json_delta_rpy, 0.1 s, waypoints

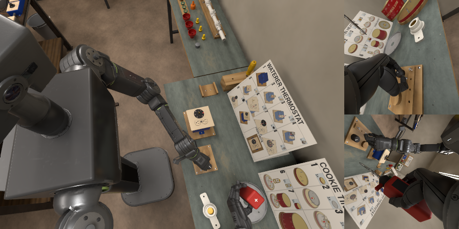R 494 -229 291, 79 56 -26, -58 82 0, 35, tips 20 11 104, 17 61 106, 2 58 106, -10 56 102, -24 83 88. L 400 -85 43, 10 7 -99, -62 78 0, 0, tips 15 -28 90, 16 -45 92, 6 -37 57, -8 -35 51, -17 -32 47. Base. Camera 286 -184 953, 3 40 -92, 98 -20 -6

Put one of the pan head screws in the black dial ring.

{"right": {"position": {"x": -1.0, "y": -0.1, "z": 0.5}, "rotation": {"roll": -0.1, "pitch": 0.0, "yaw": 0.0}, "grip": 0.27, "thumb": {"thumb_x": -4.5, "thumb_y": 26.6, "thumb_z": -6.5}, "index": {"index_x": 0.0, "index_y": -12.0, "index_z": -2.6}, "middle": {"middle_x": 0.8, "middle_y": -10.0, "middle_z": -4.2}, "ring": {"ring_x": -0.4, "ring_y": -3.8, "ring_z": -0.7}, "little": {"little_x": 0.1, "little_y": 0.0, "little_z": 0.0}}, "left": {"position": {"x": -0.2, "y": -0.2, "z": 11.7}, "rotation": {"roll": 0.4, "pitch": 0.0, "yaw": -0.5}, "thumb": {"thumb_x": 0.2, "thumb_y": -2.9, "thumb_z": -1.2}, "index": {"index_x": 0.5, "index_y": 3.1, "index_z": -1.6}, "middle": {"middle_x": 0.0, "middle_y": 0.0, "middle_z": 0.4}, "ring": {"ring_x": -0.2, "ring_y": 0.8, "ring_z": 0.1}, "little": {"little_x": 0.4, "little_y": 0.1, "little_z": 0.1}}, "base": {"forward": -0.2, "left": -0.2, "turn_left": 0.0}}
